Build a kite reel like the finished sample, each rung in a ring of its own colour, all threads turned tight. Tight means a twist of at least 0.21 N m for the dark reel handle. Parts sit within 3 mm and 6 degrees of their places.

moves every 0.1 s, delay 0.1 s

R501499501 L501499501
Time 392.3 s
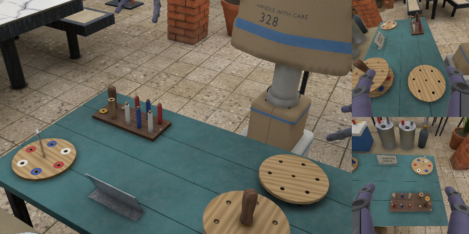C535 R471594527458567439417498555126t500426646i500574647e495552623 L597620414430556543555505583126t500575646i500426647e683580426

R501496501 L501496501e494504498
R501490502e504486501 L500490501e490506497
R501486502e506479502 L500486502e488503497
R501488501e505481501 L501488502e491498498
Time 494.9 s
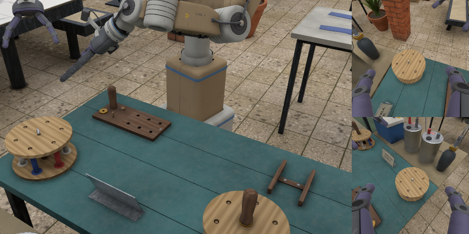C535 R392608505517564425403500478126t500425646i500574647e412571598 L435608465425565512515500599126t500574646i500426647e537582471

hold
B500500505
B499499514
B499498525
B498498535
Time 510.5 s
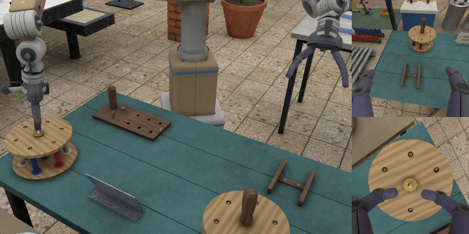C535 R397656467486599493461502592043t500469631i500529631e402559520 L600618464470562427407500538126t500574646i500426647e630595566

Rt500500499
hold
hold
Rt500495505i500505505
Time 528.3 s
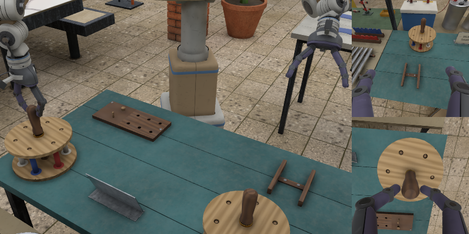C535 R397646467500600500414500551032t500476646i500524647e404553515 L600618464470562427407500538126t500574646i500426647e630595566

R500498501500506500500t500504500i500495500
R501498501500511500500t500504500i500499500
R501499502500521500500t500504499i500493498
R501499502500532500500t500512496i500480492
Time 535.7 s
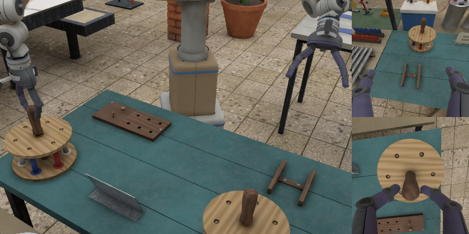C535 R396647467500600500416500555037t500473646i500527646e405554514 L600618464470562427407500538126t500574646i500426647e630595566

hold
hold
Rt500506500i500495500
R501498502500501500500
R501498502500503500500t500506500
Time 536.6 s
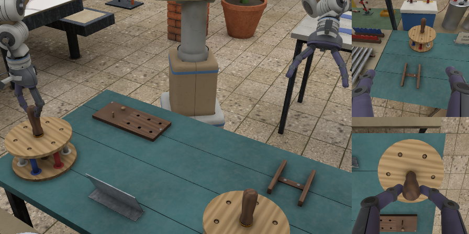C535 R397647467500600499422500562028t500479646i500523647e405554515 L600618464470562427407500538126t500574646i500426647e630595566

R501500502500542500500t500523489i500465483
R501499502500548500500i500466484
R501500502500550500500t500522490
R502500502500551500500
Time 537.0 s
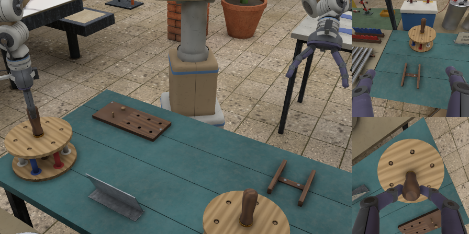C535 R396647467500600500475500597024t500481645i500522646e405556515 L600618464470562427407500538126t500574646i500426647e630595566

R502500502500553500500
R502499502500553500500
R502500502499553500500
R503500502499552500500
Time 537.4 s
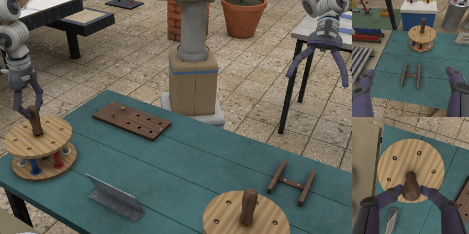C535 R396647467500600500551500586024t500481645i500522646e406558515 L600618464470562427407500538126t500574646i500426647e630595566

R503500501500551499500
R503500501500552499500
R503500501500552500500
R502499501499553500500
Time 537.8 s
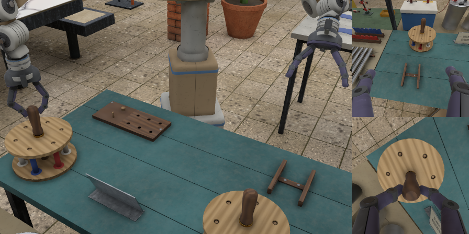C535 R396647467500600500597500525024t500481645i500521646e407560515 L600618464470562427407500538126t500574646i500426647e630595566

R502499500499552500500
R502500500500552500500
R502500500500552500500
R501499500499552500500
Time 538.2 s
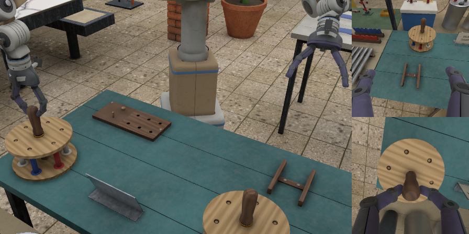C535 R397647467500600500587500451024t500481645i500521646e407561515 L600618464470562427407500538126t500574646i500426647e630595566

R501499500499553500500
R501500501499553500500
R500499501499552500500
R500499501500552500500
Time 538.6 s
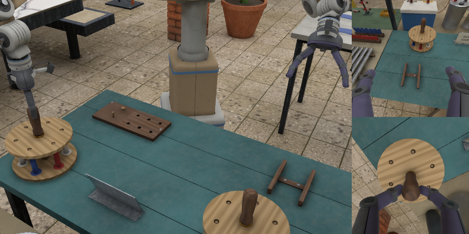C535 R397647467500600500527500404024t500481645i500521646e407563517 L600618464470562427407500538126t500574646i500426647e630595566

R500499501500553500500
R500499501499552500500
R499500501499552500500
R499500501500552500500
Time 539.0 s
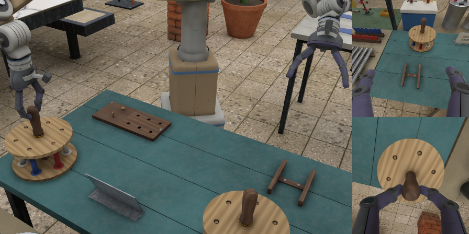C535 R397647467500600500451500413024t500481645i500521646e407564517 L600618464470562427407500538126t500574646i500426647e630595566

R499499501500553500500
R499499501500552500500
R499500502500552500500
R499500502500549501500
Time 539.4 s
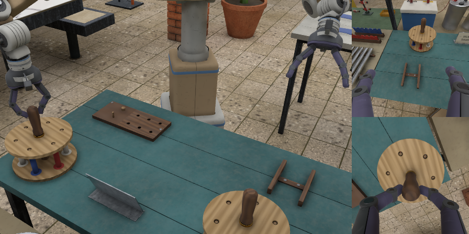C535 R397647467501600500404501473024t500481645i500521646e408566517 L600618464470562427407500538126t500574646i500426647e630595566

R499500502500530501500
hold
hold
R499499503500500500500
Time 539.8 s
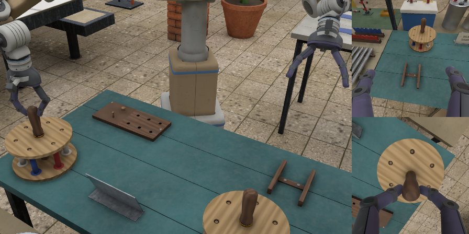C535 R397647466500600500400500510024t500481645i500521646e408566517 L600618464470562427407500538126t500574646i500426647e630595566

hold
hold
R500498502500500500500
hold
hold
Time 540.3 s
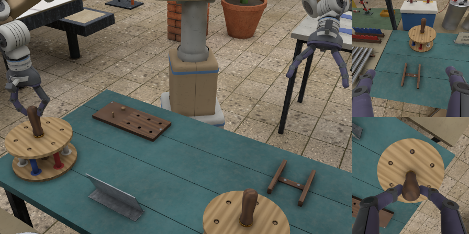C535 R397647466501600500401501511024t500481645i500521646e408566517 L600618464470562427407500538126t500574646i500426647e630595566

hold
R501498502
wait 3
Rt500521491i500469485
R500499502500499500500t500510497i500484495
R499499503499497501500t500499500i500500501
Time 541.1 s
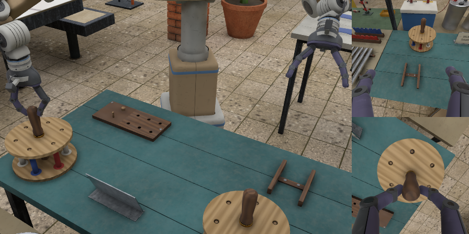C535 R397647466500600500400500510024t500480645i500521646e408566517 L600618464470562427407500538126t500574646i500426647e630595566

R500498503499495501500t500498500i500502500
R500498502500490500500t500497500i500504500
R500498501500472500500i500504500
R501498501500455500500i500502500
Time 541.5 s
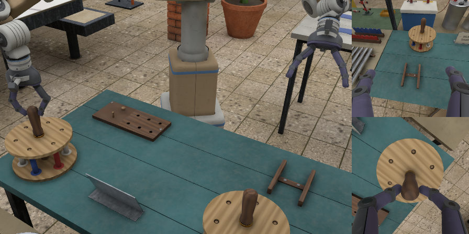C535 R397647466500600500401500488032t500476646i500524646e408566518 L600618464470562427407500538126t500574646i500426647e630595566

R501498502500446500500t500499499
R501497502500445500500
R501497502500445500500
R501498502500445500500
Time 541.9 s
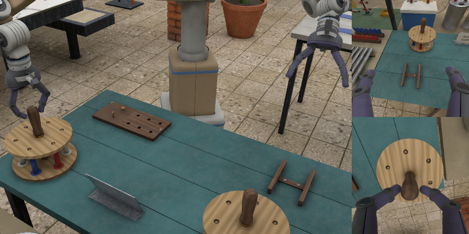C535 R397647467500600500441500419034t500475645i500525646e408564517 L600618464470562427407500538126t500574646i500426647e630595566

R501498502500446500500t500499501i500501500
R501498502500446500500t500498501
R501498502500445500500
R501498502500445500500i500501500
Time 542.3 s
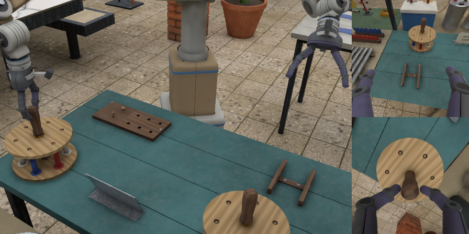C535 R396647466500600500517500402036t500473646i500526646e407562516 L600618464470562427407500538126t500574646i500426647e630595566

R501498503500444500500t500499500
R501498503500446500500
R501498502500446500500
R501498502499445500500
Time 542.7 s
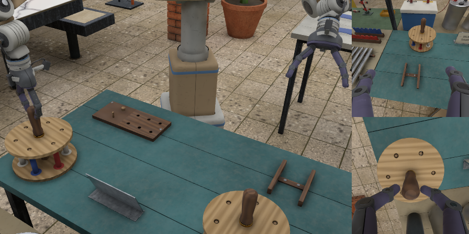C535 R396647467500600500584500446037t500473646i500526646e407561515 L600618464470562427407500538126t500574646i500426647e630595566

R501498502499445500500
R502498502500445501500
R502497502500445501500
R501498502500446500500
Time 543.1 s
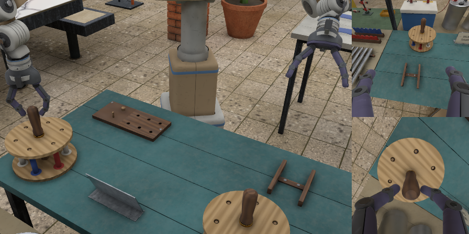C535 R397647467500600500597500526037t500473646i500526646e406560516 L600618464470562427407500538126t500574646i500426647e630595566

R500498502500446500500
R501498502500445500500
R501498502500445500500
R502498502500444500500
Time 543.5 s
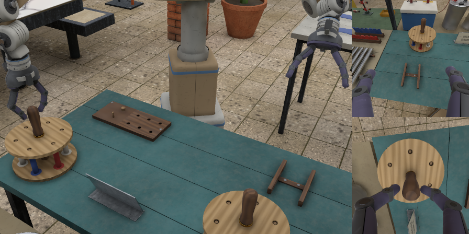C535 R396647467500600500548500588037t500473646i500526646e406558515 L600618464470562427407500538126t500574646i500426647e630595566

R502498502499444500500
R501498502499445500500
R501498502500445501500
R501498502500445501500
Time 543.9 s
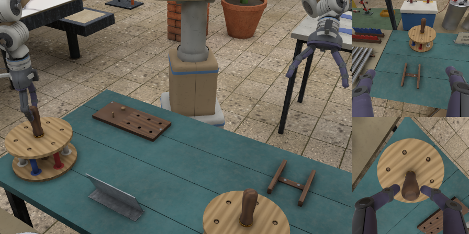C535 R397647467500600500467500594037t500473646i500526646e405556515 L600618464470562427407500538126t500574646i500426647e630595566

R501498502500446500500
R501498502500448500500
R501498502500469500500
R501498502500489500500
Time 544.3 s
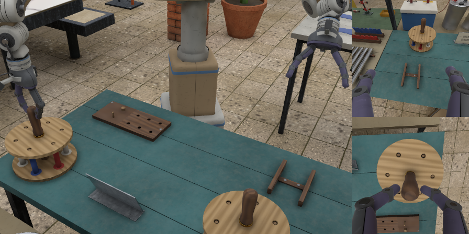C535 R397647467500600500415500553037t500473646i500526646e405554514 L600618464470562427407500538126t500574646i500426647e630595566

hold
hold
Rt500505500i500496500
R501498502500502500500
R502498501500503500500t500505500i500496500
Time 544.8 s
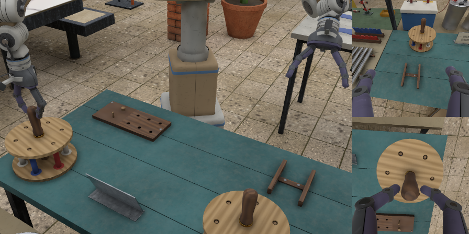C535 R397647466500600500415500552033t500475646i500525646e405554514 L600618464470562427407500538126t500574646i500426647e630595566

R502498501499506500500t500505500i500496500
R501498502499511500500t500505500i500499500
R501499502500521500500t500501500i500499500
R501500502500533500500t500508497i500487496
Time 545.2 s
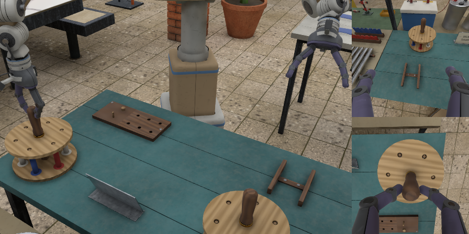C535 R397647466500600499422500563028t500479646i500523647e405554514 L600618464470562427407500538126t500574646i500426647e630595566

R501500502500543500500t500517493i500474490
R500499502500548500500t500523489i500465483
R501499502500551500500t500520491i500469486
R502500502500552500500t500521491i500468485
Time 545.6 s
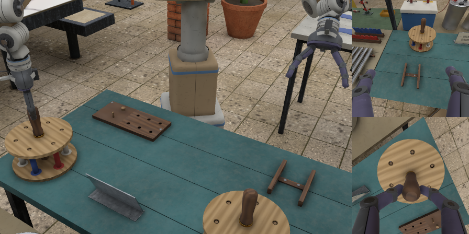C535 R397648466500600500477500597025t500481645i500522646e406556514 L600618464470562427407500538126t500574646i500426647e630595566

R502499502500552500500t500521490i500467484
R502499502499552500500
R502500502499551500500
R502500501500551499500
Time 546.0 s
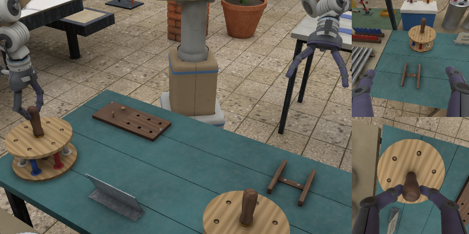C535 R396648466499600500553501585025t500481645i500522646e406558515 L600618464470562427407500538126t500574646i500426647e630595566

R502500501500551499500
R503499501499551500500
R503500501499553500500
R502500500500552500500
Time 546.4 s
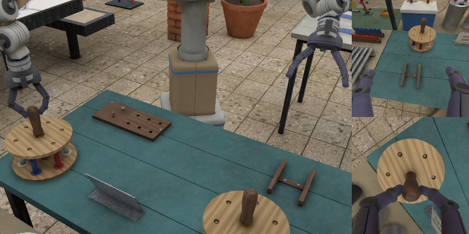C535 R397648467500600500597500524025t500481645i500521646e407560515 L600618464470562427407500538126t500574646i500426647e630595566

R501499500500551500500
R501499500500553500500
R501500501499553500500
R501499501499552500500
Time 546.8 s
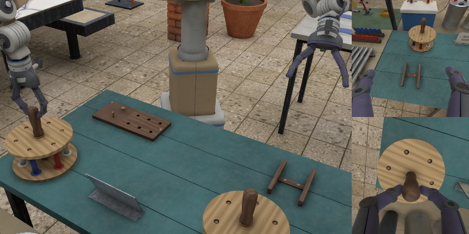C535 R397648467500600500586500448025t500480645i500521646e408561515 L600618464470562427407500538126t500574646i500426647e630595566

R500499501500552500500
R500500501500552500500
R500499501499551500500
R499499501499551500500
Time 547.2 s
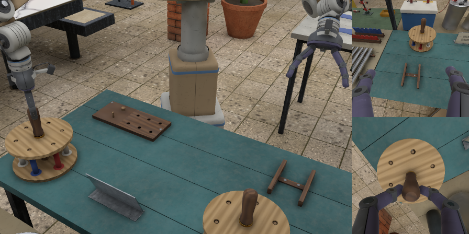C535 R397648467500600500525500403025t500480645i500521646e408563516 L600618464470562427407500538126t500574646i500426647e630595566

R499500501500553500500
R499500501500552500500
R499499502500551500500
R499499502500553500500
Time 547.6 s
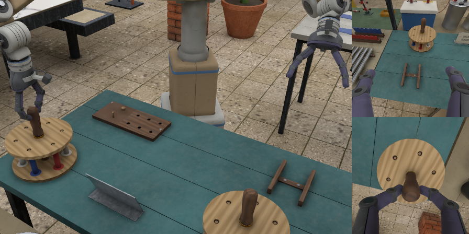C535 R397648466500600500450500413025t500480645i500521646e408564516 L600618464470562427407500538126t500574646i500426647e630595566

R499500502500553500500
R499500503500552501500
R499499503500551501500
R499499503500549500500
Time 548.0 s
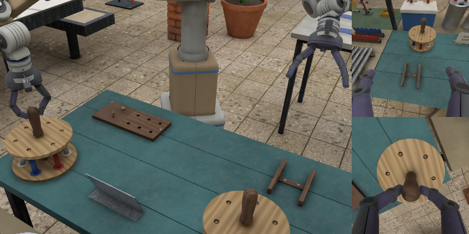C535 R397648466500600500403500474025t500480645i500521646e409566517 L600618464470562427407500538126t500574646i500426647e630595566

R500499503500530500500
R500499503500511500500
hold
hold
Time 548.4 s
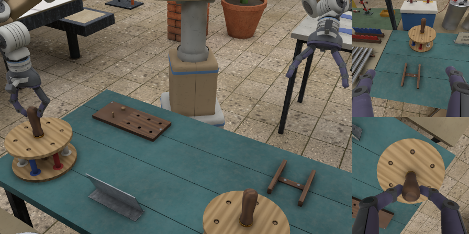C535 R397648466501600500401501512025t500480645i500521646e409566517 L600618464470562427407500538126t500574646i500426647e630595566

R501498502
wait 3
R501498502500500500500
hold
hold
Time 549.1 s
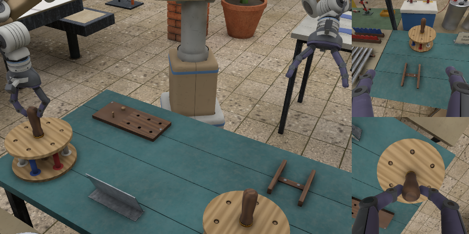C535 R397648466501600500401501512025t500480645i500521646e409566517 L600618464470562427407500538126t500574646i500426647e630595566

hold
R501499503499499500500t500516494i500476491
R500499503499497501500t500505499i500493498
R500497503500495500500t500499500i500501500
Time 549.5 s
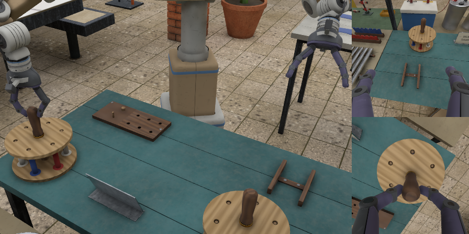C535 R397648466500600499400500510025t500480645i500521646e408567518 L600618464470562427407500538126t500574646i500426647e630595566

R500496503500490500500t500497500i500503500
R500496502500473500500t500497500i500503500
R501497502500455500500
R501498502500448500500i500501500
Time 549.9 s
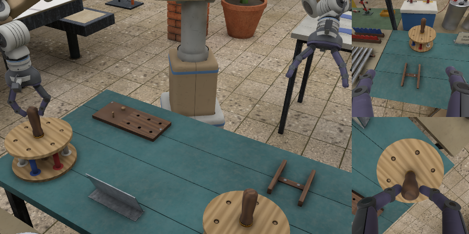C535 R397647466500600500405500470032t500476646i500525646e408565517 L600618464470562427407500538126t500574646i500426647e630595566

R501498502500447500500t500500499
R501498502500446500500t500499500i500501500
R501498502499445500500t500498500
R501498502499447500500t500498501
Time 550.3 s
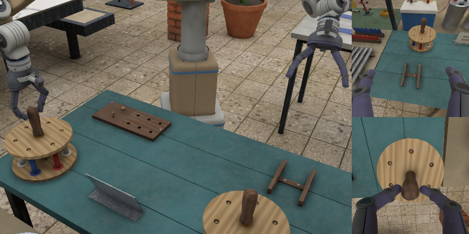C535 R397647466500600499456500410034t500475645i500525646e408564516 L600618464470562427407500538126t500574646i500426647e630595566

R501498503500447501500t500498501i500501501
R501497502500446501500
R501498502500446500500t500499500
R502498502500447500500
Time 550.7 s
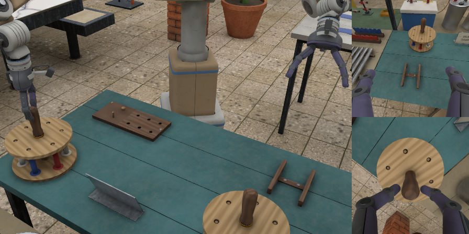C535 R397647466500600500533500406037t500473646i500527647e407562516 L600618464470562427407500538126t500574646i500426647e630595566

R501498502500446500500
R501498502500445500500
R501498502500446500500
R501498502500447501500
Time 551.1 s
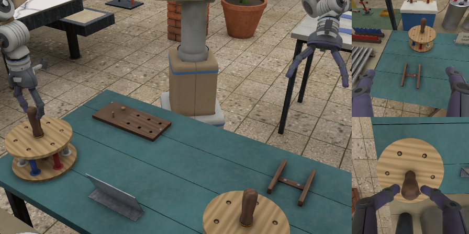C535 R397647466500600500591500459038t500473646i500527647e408561515 L600618464470562427407500538126t500574646i500426647e630595566

R501497502499446501500
R501498502500447500500
R501499503500446500500
R502498502500446500500
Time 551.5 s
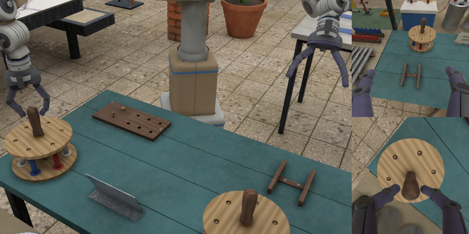C535 R397647466500600500593500538038t500473646i500527647e407559515 L600618464470562427407500538126t500574646i500426647e630595566

R501498502500446500500
R501497502500446500500
R501498502499446501500
R501498502499446501500
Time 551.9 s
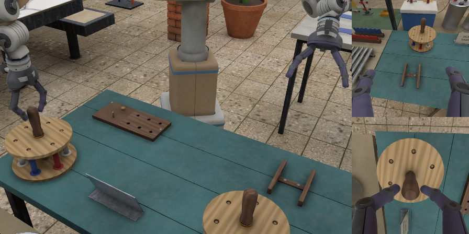C535 R397647466500600500537500593038t500473646i500527647e406558515 L600618464470562427407500538126t500574646i500426647e630595566

R501498502500449500500
R501498502500468500500
R501498502500489500500
hold
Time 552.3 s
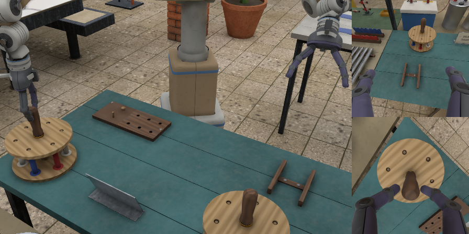C535 R397647466500600500489500599038t500473646i500527647e406556514 L600618464470562427407500538126t500574646i500426647e630595566

hold
Rt500505500i500494500
R501498502500501500500
R501498502500503500500t500505500i500494500
R501498502500506500500t500505500i500494500
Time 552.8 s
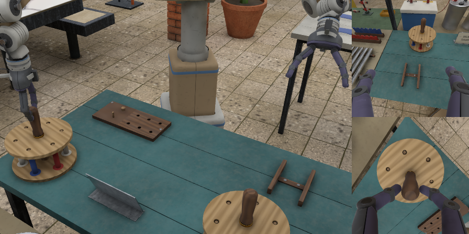C535 R397647466500600500490500599029t500477646i500523647e406556514 L600618464470562427407500538126t500574646i500426647e630595566

R501499502500511500500t500502500i500499499
R501501502500522500500t500508497i500486495
R502503502500533500500t500517493i500473488
R502503502499542500500t500523489i500464482
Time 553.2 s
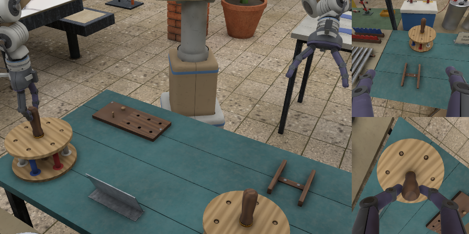C535 R396648466500600500515500599026t500479646i500521646e408557514 L600618464470562427407500538126t500574646i500426647e630595566

R501502502500548500500t500522490i500465483
R501502502500551500500
R502502501500552500500
R502502501500551500500i500466484
